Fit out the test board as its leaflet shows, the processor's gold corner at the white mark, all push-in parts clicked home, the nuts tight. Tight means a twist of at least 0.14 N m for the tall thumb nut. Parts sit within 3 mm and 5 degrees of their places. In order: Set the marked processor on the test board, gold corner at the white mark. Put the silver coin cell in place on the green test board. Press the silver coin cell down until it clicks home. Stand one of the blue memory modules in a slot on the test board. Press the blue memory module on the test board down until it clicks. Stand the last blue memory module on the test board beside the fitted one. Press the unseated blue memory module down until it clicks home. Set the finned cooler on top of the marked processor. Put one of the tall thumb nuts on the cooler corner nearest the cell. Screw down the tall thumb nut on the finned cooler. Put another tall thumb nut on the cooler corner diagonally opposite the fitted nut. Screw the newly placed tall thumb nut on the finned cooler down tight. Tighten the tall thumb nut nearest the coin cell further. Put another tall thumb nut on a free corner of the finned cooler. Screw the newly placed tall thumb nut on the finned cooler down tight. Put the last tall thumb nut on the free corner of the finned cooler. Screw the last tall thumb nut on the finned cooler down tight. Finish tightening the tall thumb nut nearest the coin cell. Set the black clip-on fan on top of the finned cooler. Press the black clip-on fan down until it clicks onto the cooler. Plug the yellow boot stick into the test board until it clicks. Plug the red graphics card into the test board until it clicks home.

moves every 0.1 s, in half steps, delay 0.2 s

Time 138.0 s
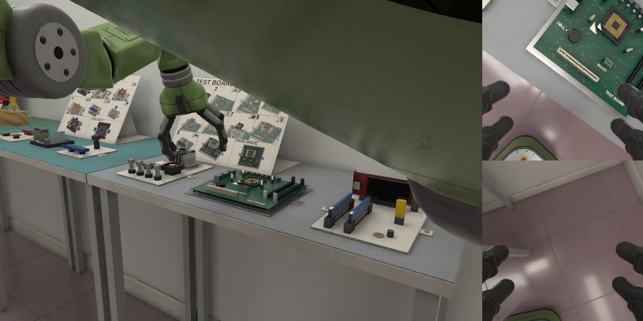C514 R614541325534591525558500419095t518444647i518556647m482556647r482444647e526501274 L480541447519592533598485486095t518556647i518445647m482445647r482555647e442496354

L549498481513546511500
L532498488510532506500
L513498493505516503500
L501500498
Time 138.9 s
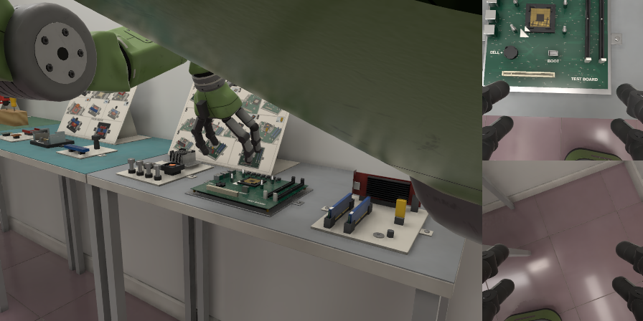C514 R614541325534591525558500419095t518444647i518556647m482556647r482444647e526501274 L494541443524591535582500443095t518556647i518445647m482445647r482555647e444496353

hold
R497498497
L498498499
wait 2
B502503501
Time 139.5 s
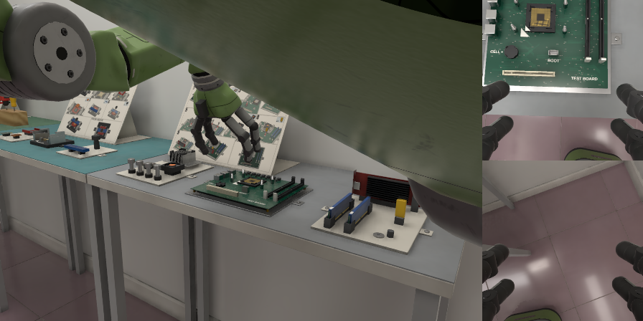C514 R613541325534591525558500419095t518444647i518556647m482556647r482444647e525501274 L494541442524591535582500443095t518556647i518445647m482445647r482555647e444496352

B507509503
B513518506
B520527508
B525535511
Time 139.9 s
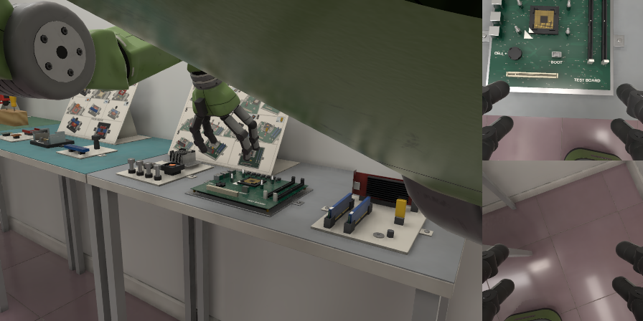C514 R613541329534590526559501419095t518444647i518556647m482556647r482444647e525501279 L492540446523590536583501444095t518556647i518445647m482445647r482555647e443496357

B530542513
B534547515
B537551516
B538554518
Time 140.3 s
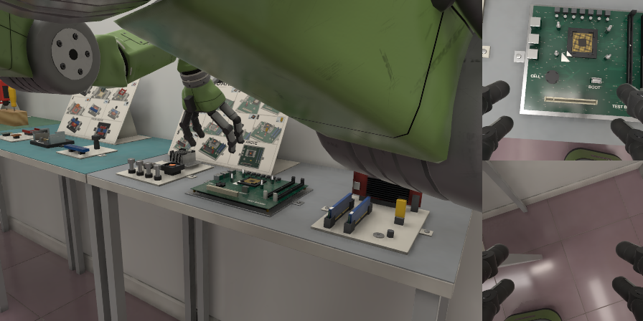C514 R607541357533591526562500421095t518444647i518556647m482556647r482444647e521501302 L482541470522591536585500447095t518556647i518445647m482445647r482555647e436496377

B539556518
B539555517
B538553517
B535550516
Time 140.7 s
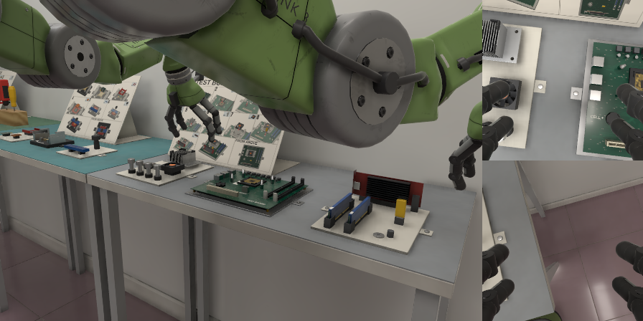C514 R597541394532591528566500425095t518444647i518556647m482556647r482444647e515501334 L467541499520591537588500452095t518556647i518445647m482445647r482555647e426496405

B533546515
B529540513
B524534511
B519527508
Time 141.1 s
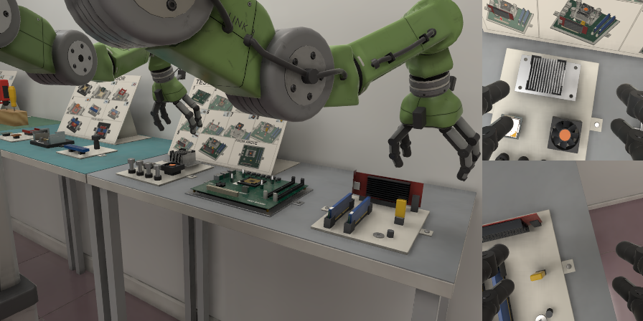C514 R587541425531591529569500428095t518444647i518556647m482556647r482444647e508501361 L452541524519591538590500456095t518556647i518445647m482445647r482555647e416496427

B513518506
B507509503
hold
hold
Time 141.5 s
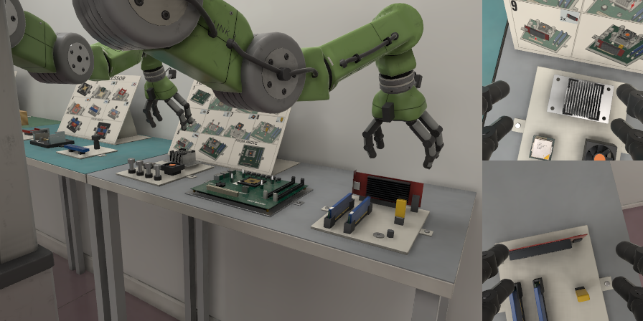C514 R583541438530591530570500429095t518444647i518556647m482556647r482444647e504501372 L445541535518591538590500457095t518556647i518445647m482445647r482555647e411496437

hold
hold
hold
hold
